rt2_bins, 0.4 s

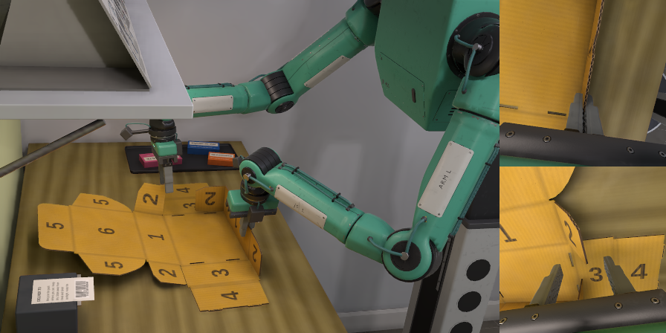R 624 -235 78, -9 12 -99, 8 -99 -13, 60. L 458 -22 58, 1 -31 -95, -100 -7 1, 2. Base. Camera 822 1290 862, -24 -87 -42, -97 22 9

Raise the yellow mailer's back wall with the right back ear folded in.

0 151 131 111 134 180 136 115 128 128 128 128 128 128 255 128 128 128
